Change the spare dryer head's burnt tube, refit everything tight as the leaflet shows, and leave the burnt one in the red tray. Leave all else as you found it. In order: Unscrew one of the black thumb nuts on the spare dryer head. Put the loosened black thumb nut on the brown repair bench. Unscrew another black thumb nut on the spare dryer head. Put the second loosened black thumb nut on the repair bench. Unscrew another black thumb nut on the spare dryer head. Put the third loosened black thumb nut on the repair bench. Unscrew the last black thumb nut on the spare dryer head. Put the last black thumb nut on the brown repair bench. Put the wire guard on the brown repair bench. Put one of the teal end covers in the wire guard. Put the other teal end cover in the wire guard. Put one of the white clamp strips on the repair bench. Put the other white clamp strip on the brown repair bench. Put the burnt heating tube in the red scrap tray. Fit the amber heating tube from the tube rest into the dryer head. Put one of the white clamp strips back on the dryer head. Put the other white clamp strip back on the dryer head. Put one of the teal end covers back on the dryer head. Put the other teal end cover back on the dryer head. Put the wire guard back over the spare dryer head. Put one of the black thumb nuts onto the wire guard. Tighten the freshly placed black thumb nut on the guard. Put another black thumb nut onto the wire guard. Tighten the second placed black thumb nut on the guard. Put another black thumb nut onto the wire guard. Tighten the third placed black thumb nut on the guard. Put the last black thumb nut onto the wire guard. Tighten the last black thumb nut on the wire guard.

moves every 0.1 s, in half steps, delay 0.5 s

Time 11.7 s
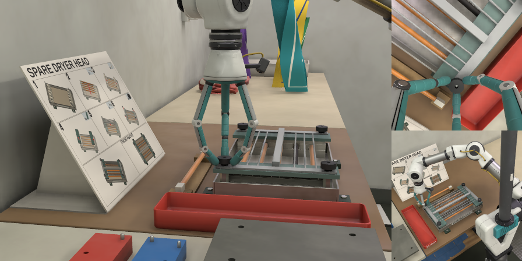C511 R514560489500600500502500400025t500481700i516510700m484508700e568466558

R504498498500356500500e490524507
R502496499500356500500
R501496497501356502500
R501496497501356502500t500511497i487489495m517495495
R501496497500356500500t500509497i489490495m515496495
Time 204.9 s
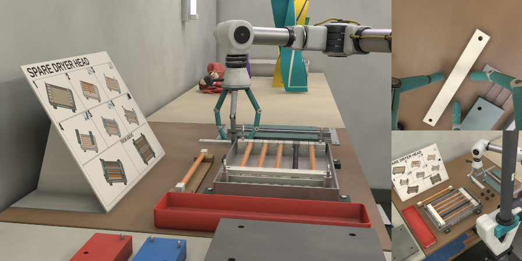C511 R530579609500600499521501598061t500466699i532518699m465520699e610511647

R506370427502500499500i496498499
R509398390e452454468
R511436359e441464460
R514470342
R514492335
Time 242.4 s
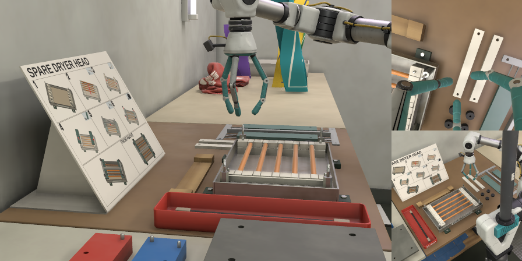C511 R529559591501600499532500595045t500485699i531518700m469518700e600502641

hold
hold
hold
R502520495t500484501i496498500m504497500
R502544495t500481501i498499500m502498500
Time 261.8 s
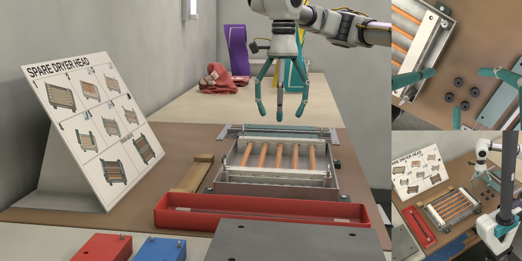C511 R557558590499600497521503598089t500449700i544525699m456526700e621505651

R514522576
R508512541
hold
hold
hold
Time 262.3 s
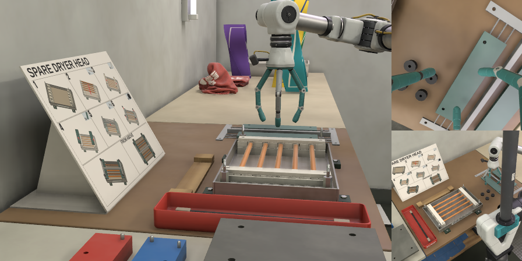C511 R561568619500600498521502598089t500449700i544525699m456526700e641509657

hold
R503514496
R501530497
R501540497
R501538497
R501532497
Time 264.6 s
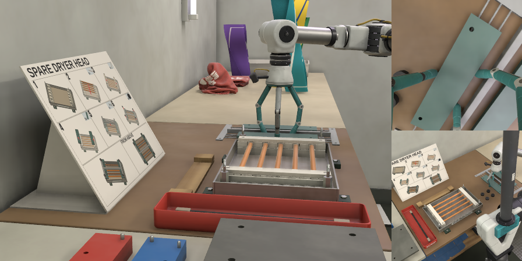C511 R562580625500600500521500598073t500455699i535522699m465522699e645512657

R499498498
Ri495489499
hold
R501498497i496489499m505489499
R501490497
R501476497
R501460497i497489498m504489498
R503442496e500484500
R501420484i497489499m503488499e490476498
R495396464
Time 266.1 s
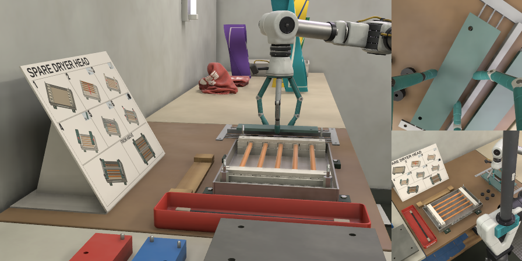C511 R562570624500600500521500598069t500454700i533519699m468520699e643508657

R473492334e380484454
R472494332e378486446
R472496332e377486435
R473496334
R473496334
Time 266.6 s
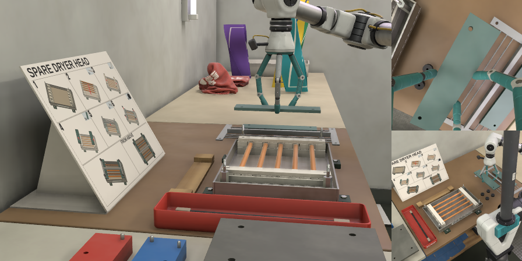C511 R557555600500600500521500598069t500454700i533519699m467519699e622504652

R473496334
R472496332
R472496332
R472496332e407482375
R473496334
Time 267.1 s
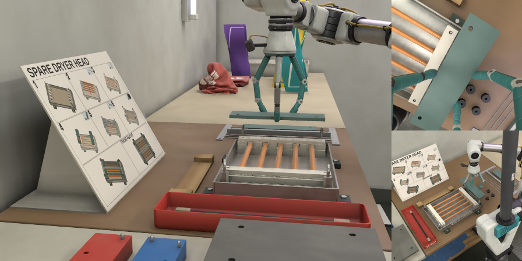C511 R551554566500600501521499598069t500454700i533519699m467519699e594500636

R473496334
R475498337
R475500342
R478506361
R483514383
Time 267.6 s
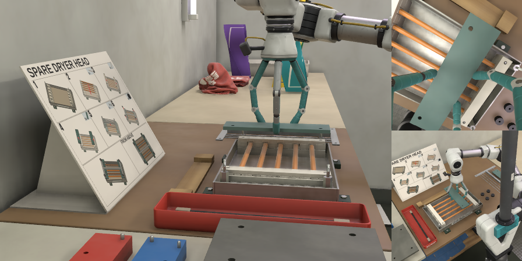C511 R545554531500600501521499598069t500454700i533519699m467519699e572497610

R488514419
R495510455
hold
hold
hold
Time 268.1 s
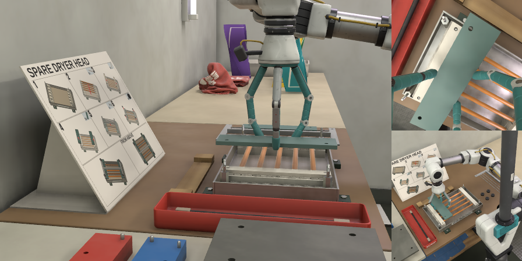C511 R540555499500600501521499598069t500454700i533519699m467519699e561495581

R501498497498500501500
R502500499
R502502499
R504504498
R503508496
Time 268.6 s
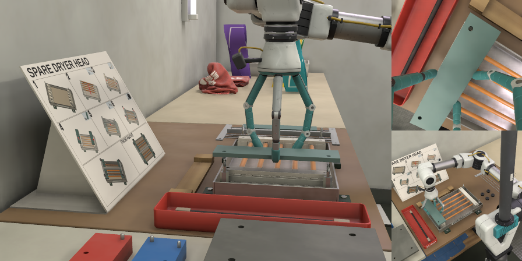C511 R539557491500600500521500598069t500454700i533519699m467519699e560496577

R503512496
R501520497
R501526497
R501530497
R501528497
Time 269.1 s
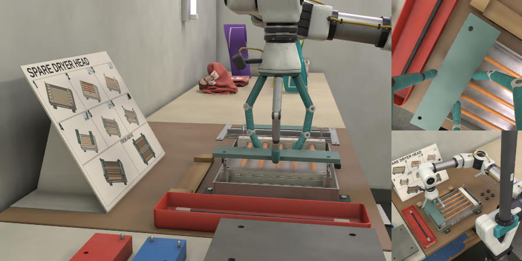C511 R539558491500600500521501598069t500454700i533519699m467519699e560496577

R502518499
hold
hold
hold
R503500496t500512499i497492499m503493499
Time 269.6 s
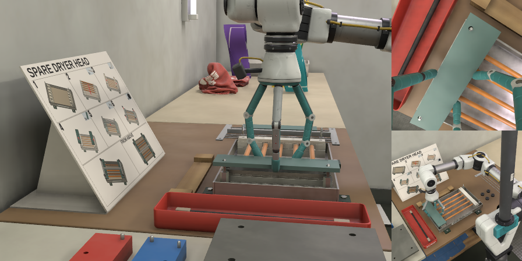C511 R539563491500600500521501598069t500454700i533519699m467519699e560499577

Rt500504500i499497500m501497500
Rt500499500i501500500m499500500
R501498497t500499500i501501500m498500500
Rt500498500i502501500m498501500
Rt500498500i503501500m497501500
Rt500495500i508503500m493503500
Rt500494500i510505500m488505500
Rt500497500i508504500m491504500
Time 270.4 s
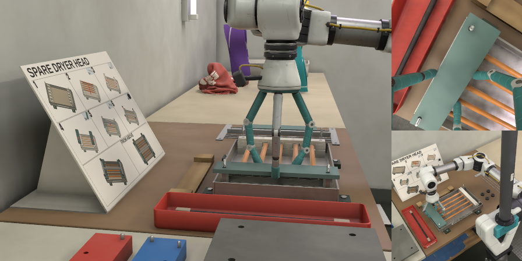C511 R539565491500600499521501598072t500452700i533521699m467521699e560500578

Rt500501500
Rt500503500
hold
R502494499
R502474499
R504450503
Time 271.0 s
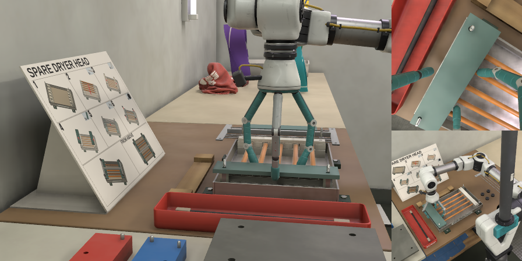C511 R539565491500600499521501598091t500446700i544526699m455526699e560500578

R507424528
R513412561
R521428602
R528460634
R530490651
R533508656
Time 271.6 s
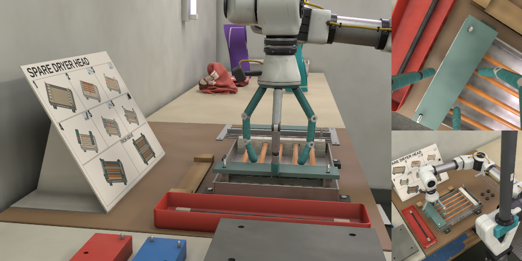C511 R539560492500600499521501598090t500448700i544526699m455526699e560497579

R533516656
R533520656
R533522656
R533522656e605528626
R533520656e614524617
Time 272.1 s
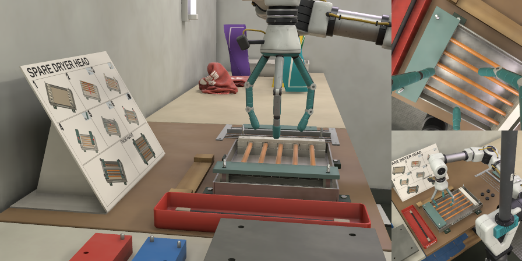C511 R544550519499600499521501598090t500448700i544526699m455526699e569495604

R533520656e623522608
R531520657e628524596
R532522659e634524586
R532522659e638524576
R533520656e639520566
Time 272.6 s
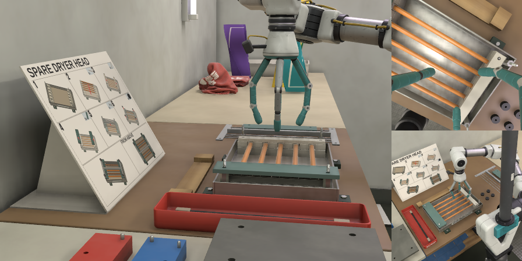C511 R549555549499600499521501598090t500449700i544526699m455526699e589501631

R533520656
R533520656502500499500
R531520657
R533520656
R533520656
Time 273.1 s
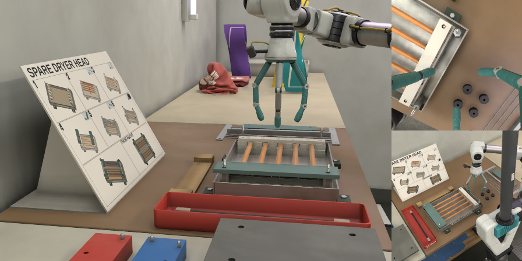C511 R555560583499600499521501598090t500449700i544526699m455526699e616505650

R532520659
R531520657
R531518653
R529516631
R524512604
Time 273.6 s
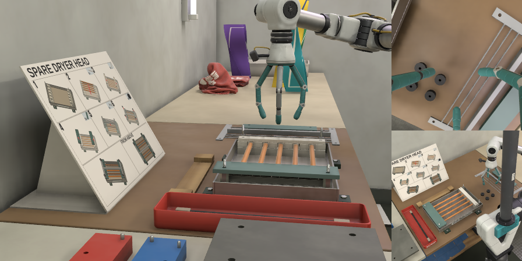C511 R561564616500600499521501598090t500449700i544526699m455526699e641509657

R515506564
hold
hold
hold
hold
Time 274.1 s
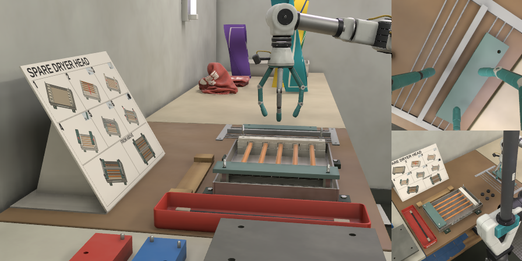C511 R567569648500600499521501598090t500449700i544526699m455526699e655510658

hold
hold
R501514497
R501530497
R501540497
R500538496
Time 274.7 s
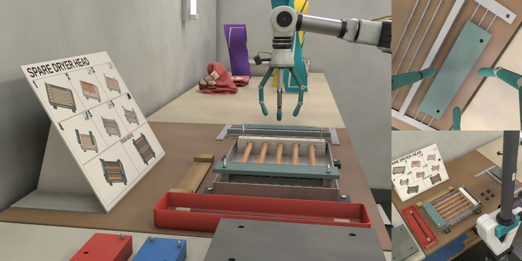C511 R568570654500600499521501598090t500449700i544526699m455526699e657510658

R501534497
R501528497
R501518497
R501508497
hold
hold
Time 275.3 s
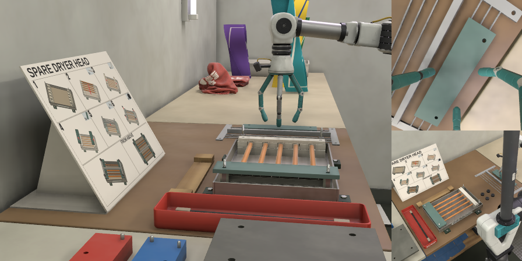C511 R568576654500600499521501598090t500449700i544526699m455526699e657511658

Rt500503500i498498500m502499500
Rt500508500i493496500m507496500
Rt500501500i499499500m501499500
Rt500505499i493496499m508496499
Rt500508499i489494499m511494499
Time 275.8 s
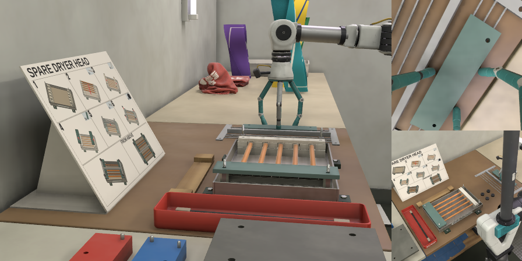C511 R568579654500600500521500598090t500449700i544526699m455526699e657511657

Rt500513498i484491498m516491498
Rm511492499
Rt500516498i490490498m509491498
Ri494490498m507490498
Rt500515499i495489499m506490499
Rm506489499
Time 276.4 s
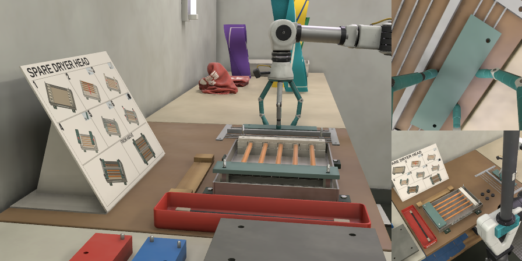C511 R568579654500600500521500598073t500455699i535522699m465522699e657511657

hold
Rt500515498i495488498m505489498
hold
R501494497i496488499m504489499
R501482497
R503470496i497488499m503489499
R502454495
R500444487m502488498
R495430460e485486501
R489420427e469482500
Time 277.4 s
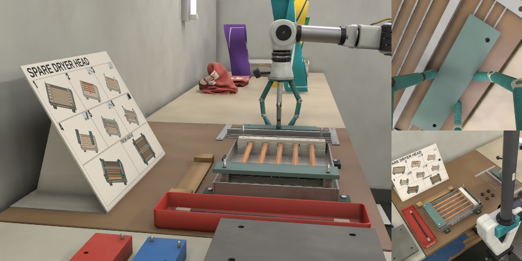C511 R568579654500600499521501598068t500455700i532520699m469520699e657511657

R483428392e457484500
R479444367e445486499
R478462352
R477472345
R478480343
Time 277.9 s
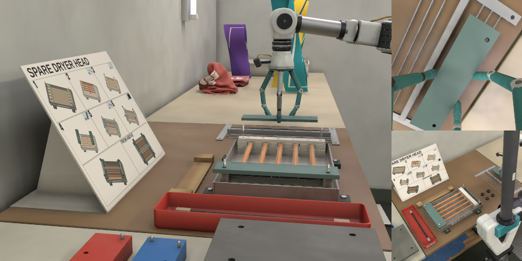C511 R567568649500600499521501598068t500454700i532520699m468520699e655509658

R476480344
R476480344
R476480344e394490473
R476482344e391486466
R477482345i490493497m510493498e389482458
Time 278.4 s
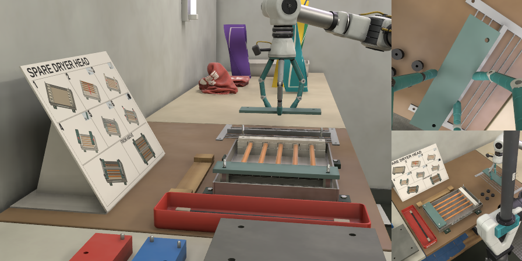C511 R562560619500600500521500598068t500454700i531520699m468520699e641507656

R480484351
R480488360
R484498380i493489498m507491498
R487506405
R493508443
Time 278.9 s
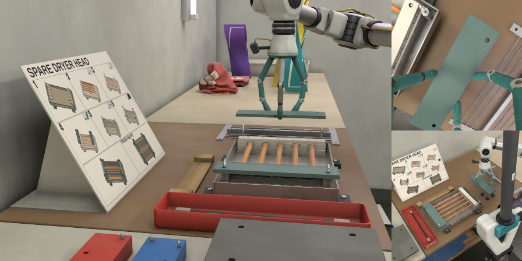C511 R557557587500600500521500598067t500454700i531520699m468520699e616504650

R499504471i495488498m505490498
hold
hold
R501496497
Rm504490499
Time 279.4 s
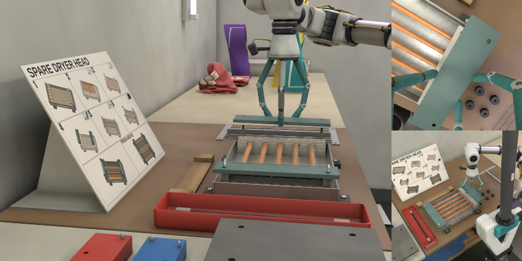C511 R554557564500600500521500598065t500455699i529521699m471521699e598503639

hold
hold
R501498497498498501500i496488499m503490499
hold
R501502497499498498500
R501504497
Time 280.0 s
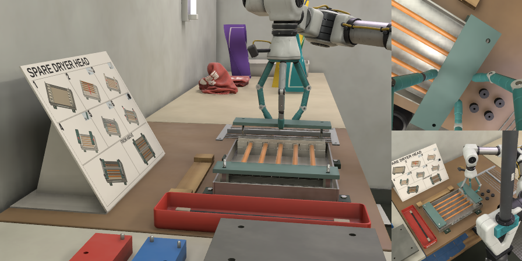C511 R554557563500600500521500598065t500455699i529521698m471520699e597503638

R501508497
R503512496
R503520496
R503526496
R502528499i497488498m502489499
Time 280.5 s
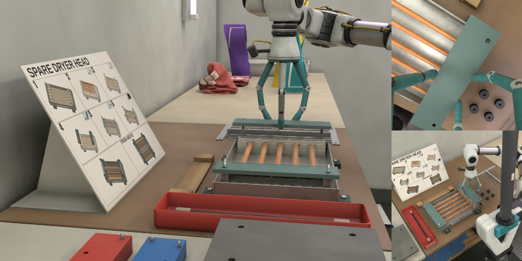C511 R554558563500600499520501598065t500455699i529521699m471520699e597503638

R502524499
R501516497
hold
hold
hold
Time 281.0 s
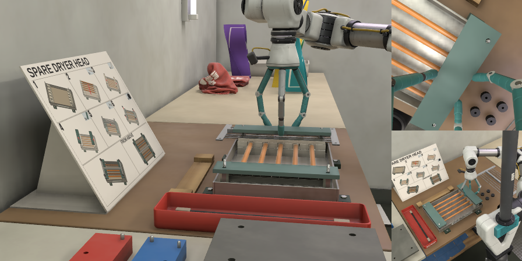C511 R554562563501600499520501598065t500455699i530521699m471520699e597506639

Rt500508499i499494499m501495499
Rt500499500i499500500m500500501
Ri501500500m499500500
Rt500499500i502501500m498501500
Rt500498500i503501500m497501500
Rt500498500i503501500m497501500
Rt500492500i513505500m487505500
Rt500494500i512504501
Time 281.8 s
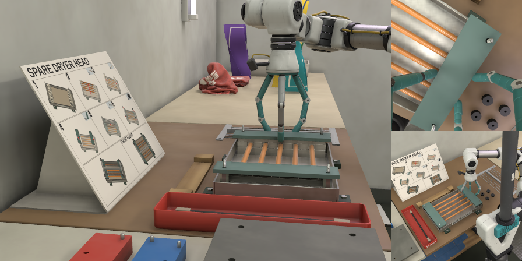C511 R554565563501600499519501598069t500452699i530522699m470521699e597507639

Rt500497500m490503500
Rt500502500i503500500
Rt500503500
Ri501499500
R502490499i501500500
R502474499501500502500
R501458497
